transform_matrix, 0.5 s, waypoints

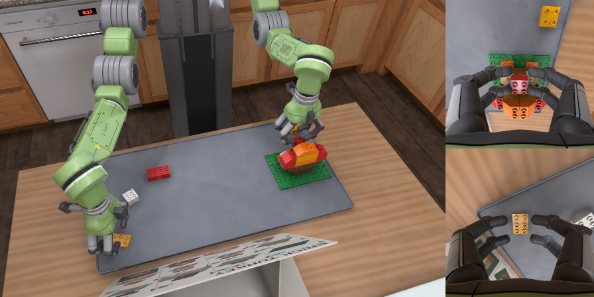R 624 -320 35, 0 0 -100, -95 30 0, 34, tips 18 -25 131, 18 25 131, -18 25 131, -18 -25 131. L 450 202 89, -1 0 -100, -9 100 0, 22, tips 18 19 131, 18 -19 131, -18 -20 131, -18 20 131. Base. Camera 1042 -136 806, -63 13 -76, 20 98 0
right matrix: -0.298 -0.955 -0.004 0.624 -0.955 0.298 0.001 -0.320 0.000 0.004 -1.000 0.035; gripper: 0.034; thumb: 0.018 -0.025 0.131; index: 0.018 0.025 0.131; middle: -0.018 0.025 0.131; ring: -0.018 -0.025 0.131
left matrix: -0.996 -0.092 -0.007 0.450 -0.092 0.996 0.004 0.202 0.006 0.005 -1.000 0.089; gripper: 0.022; thumb: 0.018 0.019 0.131; index: 0.018 -0.019 0.131; middle: -0.018 -0.020 0.131; ring: -0.018 0.020 0.131
base: 0.000 0.000 0.000

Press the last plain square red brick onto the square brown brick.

right matrix: -0.299 -0.954 -0.003 0.623 -0.954 0.299 0.001 -0.320 -0.001 0.003 -1.000 0.035; gripper: 0.033
left matrix: -0.996 -0.092 -0.003 0.449 -0.092 0.996 0.004 0.201 0.002 0.004 -1.000 0.086; gripper: 0.021; thumb: 0.018 0.019 0.130; index: 0.018 -0.018 0.131; middle: -0.018 -0.013 0.127; ring: -0.018 0.012 0.127
